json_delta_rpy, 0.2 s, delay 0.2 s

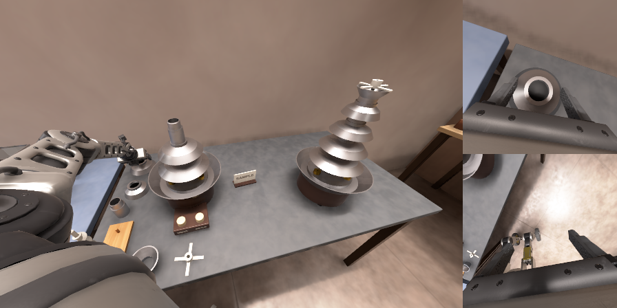R 387 -309 362, 0 0 -100, 0 -100 0, 110. L 394 779 50, 41 49 -77, 77 -64 0, 85. Base. Head 31 38. Camera 114 45 573, 67 41 -61, 52 -85 0

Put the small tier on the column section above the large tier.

{"left": {"position": {"x": 0.0, "y": 0.0, "z": -1.1}, "grip": 0.41}}
